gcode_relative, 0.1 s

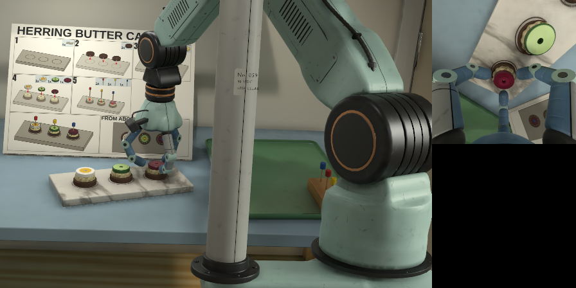R 476 289 36, 0 0 -100, 92 40 1, 46, tips 0 -31 132, 27 15 132, -27 15 132. Base. Camera -916 326 604, 93 -11 -34, -9 -99 7

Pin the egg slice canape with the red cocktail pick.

G91 G1 X-0.1 Y-0.1 Z3.8 A0.0 B0.0 C0.0 S47.2
M100 (middle) 0.5 1.2 1.1
